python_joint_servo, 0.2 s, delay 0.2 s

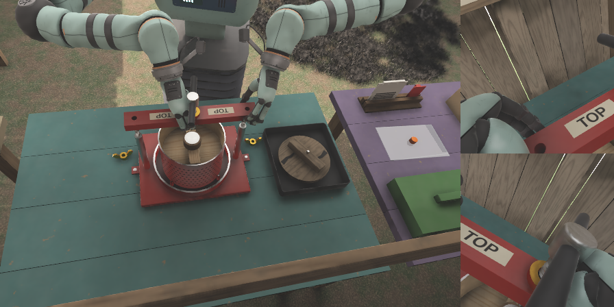R joints 83 43 -59 109 85 -91 108, 503 7 204, -7 28 -96, 99 14 -3, 8, tips 13 28 101, 18 52 102, 3 45 103. L joints 101 77 -85 131 80 -70 130, 479 135 232, 10 -41 -91, -97 -23 0, 37, tips 13 -11 105, 17 -60 105, 3 -61 106. Torso joints 255. Base. Camera 931 62 775, -52 6 -85, -5 99 10
right.servo_j([1.444, 0.742, -1.035, 1.903, 1.475, -1.590, 1.887])
right.gripper.move(0.008)
right.move_thumb(0.013, 0.028, 0.101)
right.move_index(0.018, 0.052, 0.102)
right.move_middle(0.003, 0.045, 0.103)
left.servo_j([1.756, 1.337, -1.477, 2.278, 1.390, -1.230, 2.275])
left.gripper.move(0.037)
left.move_thumb(0.013, -0.011, 0.105)
left.move_index(0.017, -0.060, 0.105)
left.move_middle(0.003, -0.061, 0.106)
torso.move(0.255)
base.move(0.000, 0.000, 0.000)

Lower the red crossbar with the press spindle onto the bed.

right.servo_j([1.449, 0.747, -1.030, 1.906, 1.483, -1.592, 1.887])
right.gripper.move(0.000)
right.move_thumb(0.013, 0.054, 0.089)
right.move_index(0.017, 0.030, 0.091)
right.move_middle(0.004, 0.043, 0.103)
left.servo_j([1.756, 1.338, -1.477, 2.281, 1.389, -1.231, 2.277])
left.gripper.move(0.020)
left.move_thumb(0.013, -0.023, 0.104)
left.move_index(0.017, -0.053, 0.105)
left.move_middle(0.003, -0.056, 0.105)
